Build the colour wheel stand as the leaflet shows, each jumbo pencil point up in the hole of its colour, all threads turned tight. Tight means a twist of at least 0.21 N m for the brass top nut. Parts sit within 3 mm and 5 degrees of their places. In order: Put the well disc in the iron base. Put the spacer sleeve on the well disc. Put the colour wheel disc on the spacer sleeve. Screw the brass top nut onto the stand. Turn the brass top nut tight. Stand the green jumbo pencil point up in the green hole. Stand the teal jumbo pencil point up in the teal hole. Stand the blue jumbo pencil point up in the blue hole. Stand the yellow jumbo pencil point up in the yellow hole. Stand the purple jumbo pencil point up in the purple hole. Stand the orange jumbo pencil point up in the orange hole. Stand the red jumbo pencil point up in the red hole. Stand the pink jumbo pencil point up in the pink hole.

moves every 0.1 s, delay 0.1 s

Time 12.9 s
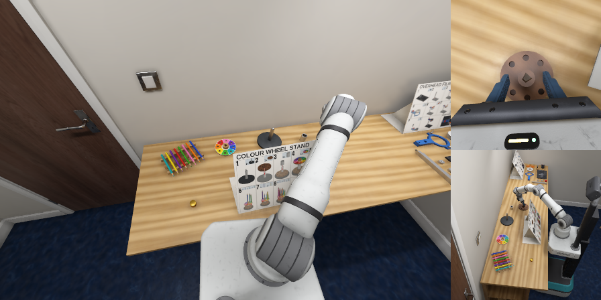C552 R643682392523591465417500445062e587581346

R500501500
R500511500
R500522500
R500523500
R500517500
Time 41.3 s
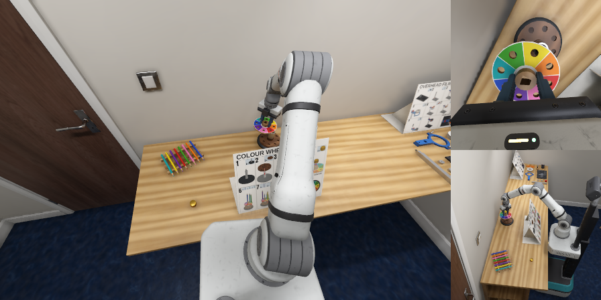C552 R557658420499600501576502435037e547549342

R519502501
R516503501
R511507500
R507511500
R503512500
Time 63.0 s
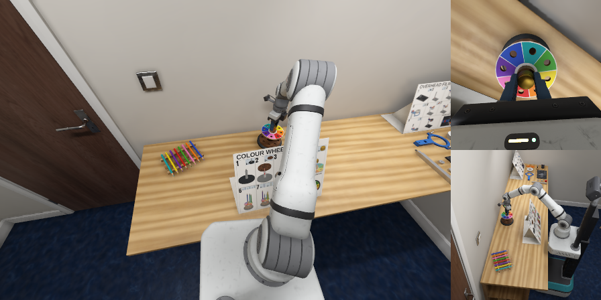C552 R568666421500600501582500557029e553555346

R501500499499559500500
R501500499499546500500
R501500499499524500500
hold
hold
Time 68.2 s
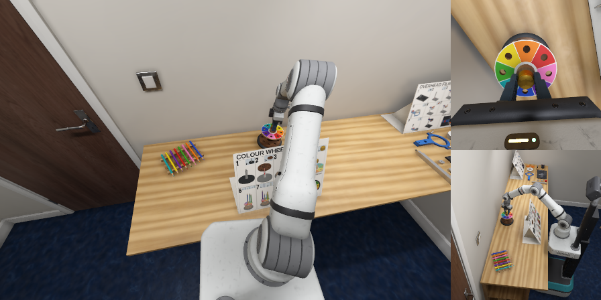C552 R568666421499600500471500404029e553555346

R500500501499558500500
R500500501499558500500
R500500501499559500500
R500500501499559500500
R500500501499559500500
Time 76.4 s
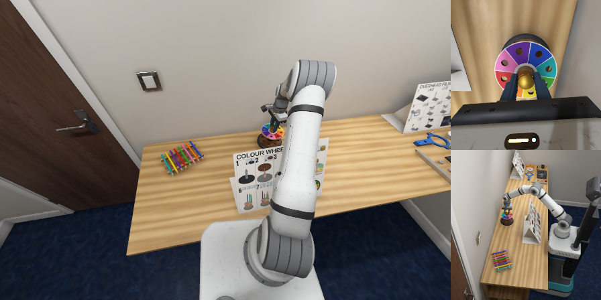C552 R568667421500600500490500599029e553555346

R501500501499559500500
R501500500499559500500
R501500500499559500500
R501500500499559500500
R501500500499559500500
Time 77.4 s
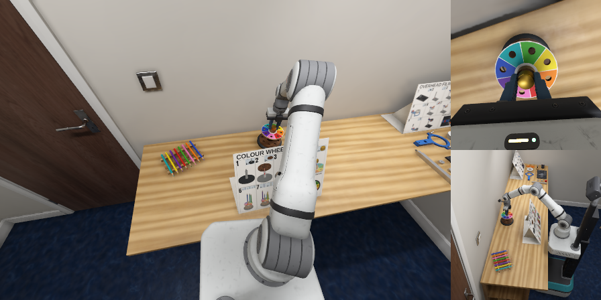C552 R568667421500600501600500498029e553555346

R500500499500500500513
hold
hold
hold
R500500500499496500500
R500499500500476500500
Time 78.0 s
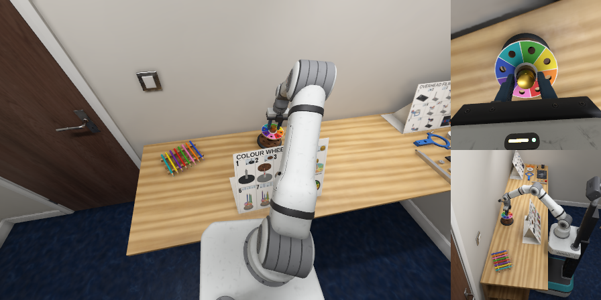C552 R568667421500600500600500500042e553555346

R500499500500453501500
R500499500500442501500
R500500500500440500500
R500500500501439500500
R500500499501439500500
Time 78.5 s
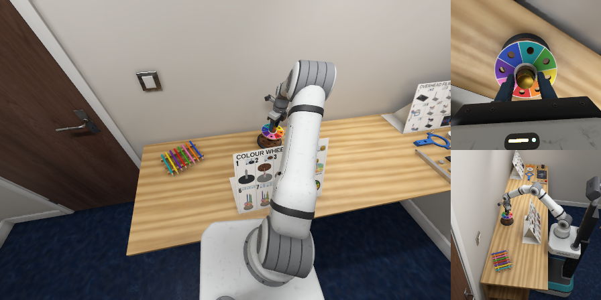C552 R568667421500600500566500575042e553555346

R500500500500440500500
R500500500500440500500
R500499500500439500500
R500499499500439500500
R500499500500439500500
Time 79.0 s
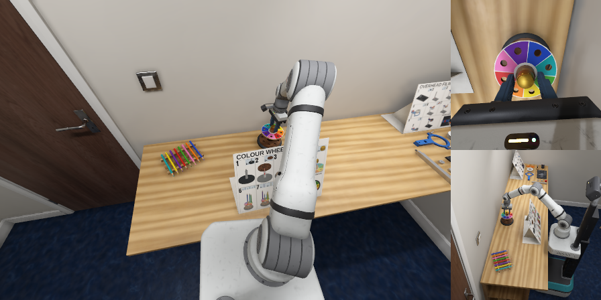C552 R568667421500600500453500588042e553555346

R500500500500440501500
R500500500500440501500
R500500500500440500500
R500500500501439500500
R500500500501439500500
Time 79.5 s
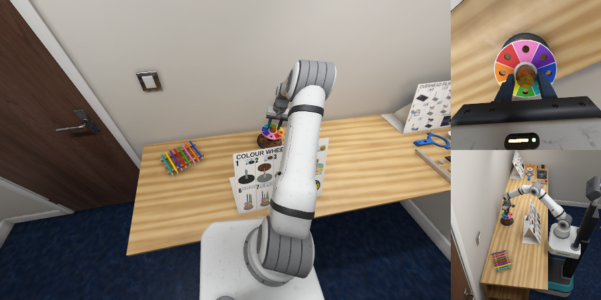C552 R568667421499600500400499500042e553555346

R501499499500439500500
R500499500500444500478
R499500500500464500500
R500500500500486500500
hold
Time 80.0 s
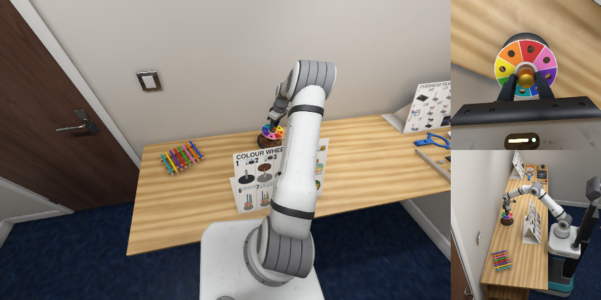C552 R568667421499600500428499431032e553555346

hold
hold
R501499500500504500500
R501499500500524500500
R501499500500546500500
R501499500500558500500
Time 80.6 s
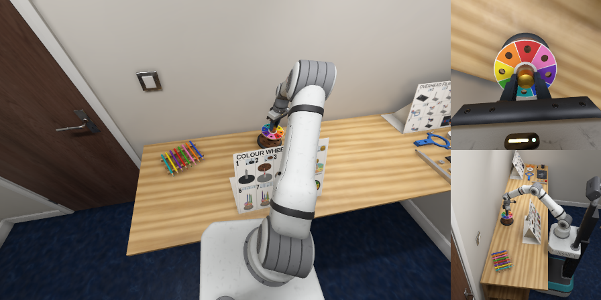C552 R568667421499600500415499448029e553555346

R501499500500560500500
R501499500499560500500
R500499500499560500500
R500499500499560500500
R500499500499559500500
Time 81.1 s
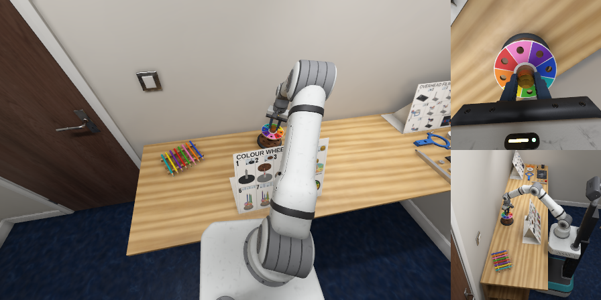C552 R568667421499600500420499560029e553555346

R500500500499559500500
R500500500499559500500
R500499500499554500500
R500499500499546500500
R500499500499536500500
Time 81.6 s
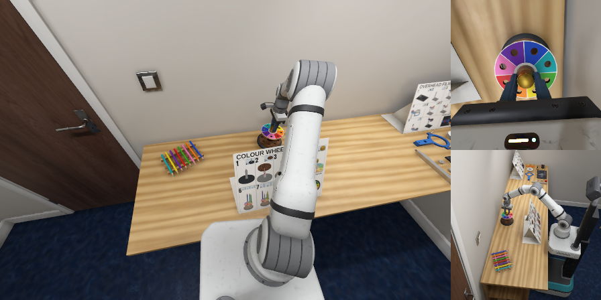C552 R568667421499600501497499600029e553555346

R500499500499529500500
R500499500499524500500
R500499500499520500500
R500499501499512500500
hold
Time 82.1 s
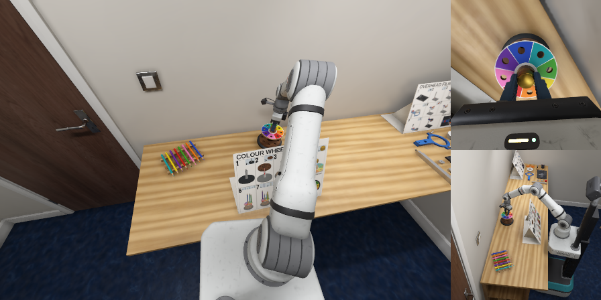C552 R568667421499600501541500591029e553555346

hold
R500499501500511500500
R500499501500520500500
R500499501500517500500
hold
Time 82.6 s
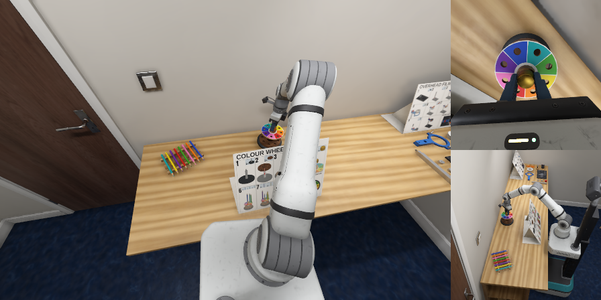C552 R568667421499600500556500583029e553555346

hold
hold
R500499501500502500517
hold
hold
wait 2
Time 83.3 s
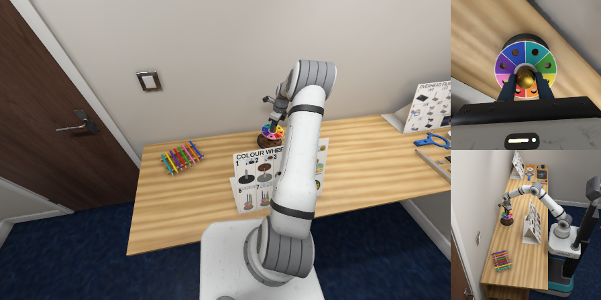C552 R568667421499600501559500581045e553555346

hold
hold
R500500499
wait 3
R500489500500499500500
R498477499500496500500
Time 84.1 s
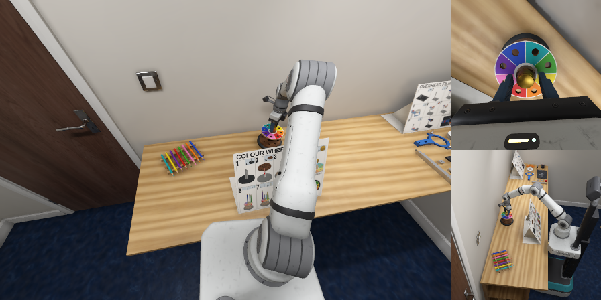C552 R568667421499600500560500580046e553555346

R490467496500484500500
R479467492500471499500
R466473488500463499500
R456482483500461500500
R450491481499463500500
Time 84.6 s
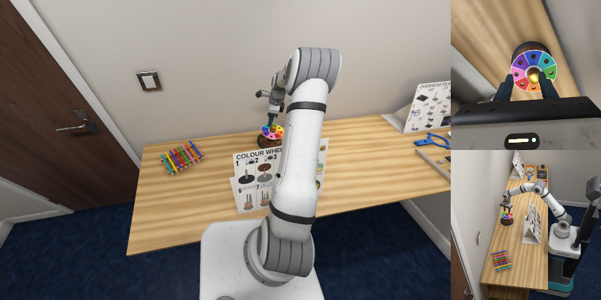C552 R555651416500600501513499599046e545543337

R449497481499467500500
R448502481499469501500
R448505481499471501500
R448507480499472501500
R449508481500473500500
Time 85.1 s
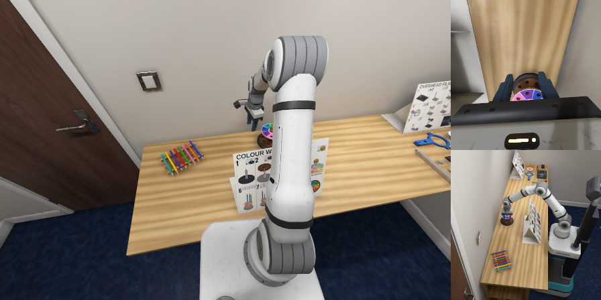C552 R531652407500600500463500593046e535539333

R449509481500474501500
R449510481499474501470
R449512481499474501500
R450513480500474501500
R450514480500474501500
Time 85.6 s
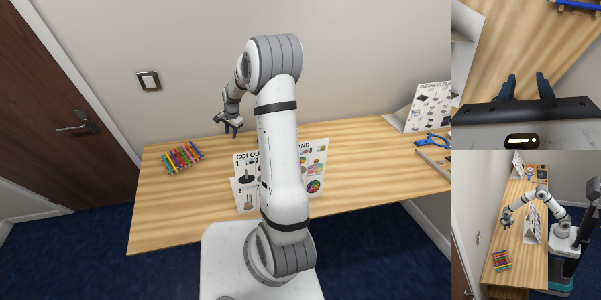C552 R501658396500600499421500561029e519537329

R450514480500474501500
R450516481500474501500
R451517481500473501500
R452518482500472501500
R452519482500471500500
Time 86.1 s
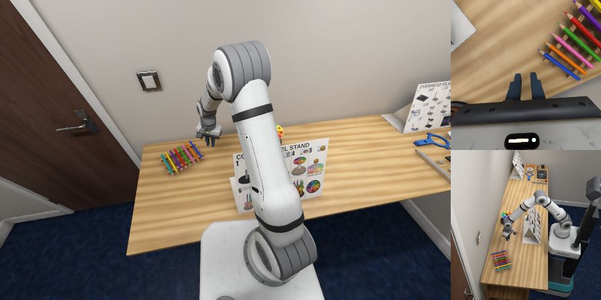C552 R476667386500600499401500517016e505541329

R452522482500470501500
R454525482500468501500
R460528484501466501500
R467529487501466501500
R479525491500472500500
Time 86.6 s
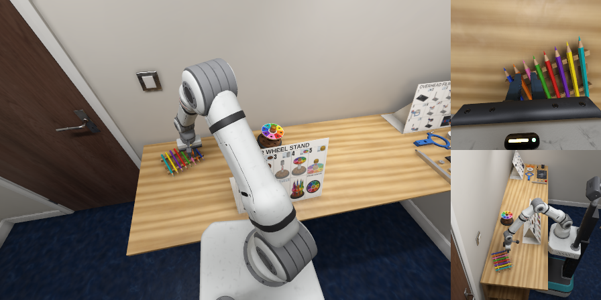C552 R455679378500600500406500465016e492548329

R489518495500481500500
R496509498500490500500
hold
hold
hold
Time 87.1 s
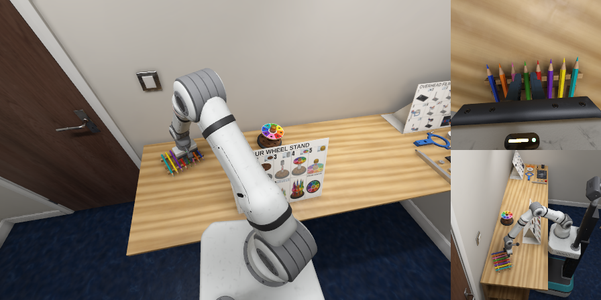C552 R451685376500600500418500443016e486554330

R499506501501500501500
R498512502
R499514502
R499511501
R500509500
R500508500
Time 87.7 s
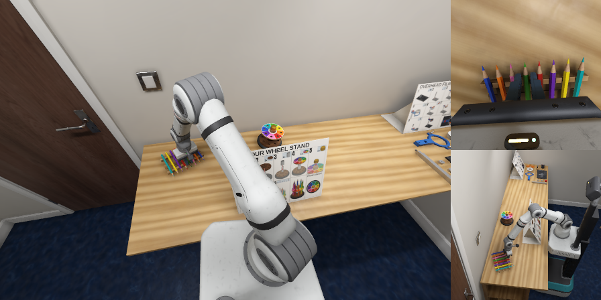C552 R450691376499600500418500443016e484558332

R500506500
hold
hold
R500499500500500500484
hold
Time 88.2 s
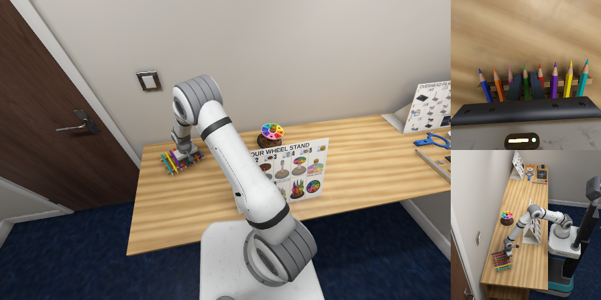C552 R450693377499600500418500443016e484559333

hold
hold
hold
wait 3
R500490500
R502478500500499499500
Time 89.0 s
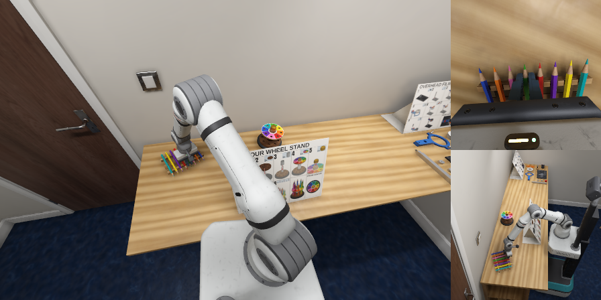C552 R450693377499600500418500443010e484559333

R510464504503493493500
R519457508505488486500
R529455513506486483500
R537458516506486482500
R543463519506486482500
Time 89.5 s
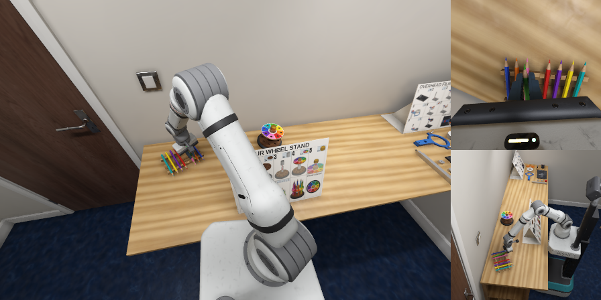C552 R457675380514599507428515433010e488549327

R545466520505487482500
R547469522504488482500
R549471522504489483500
R549473522504489483500
R549474522503489483500
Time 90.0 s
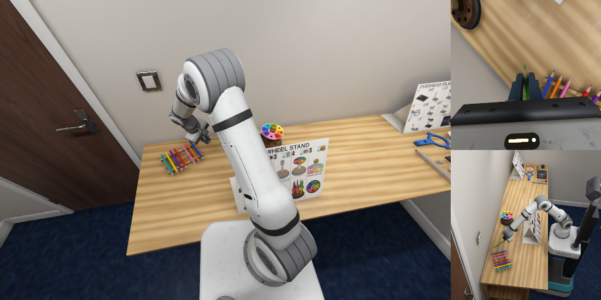C552 R480658390540589521453539421010e496541323

R549476522502489483500
R551477522501490484500
R551477523501490484500
R550477523501490483500
R550479522501490482500
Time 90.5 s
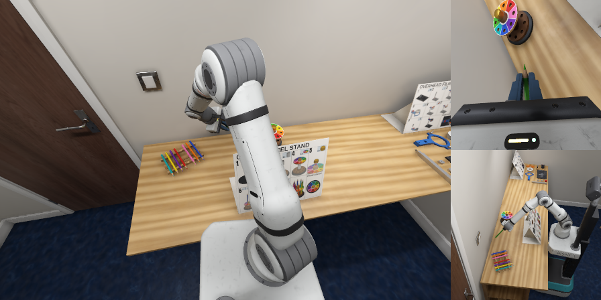C552 R506645402558575533481552416010e504537323

R550480522500490482500
R551480523499490482500
R551481523498490482500
R551482523498491481500
R550483522498491481500
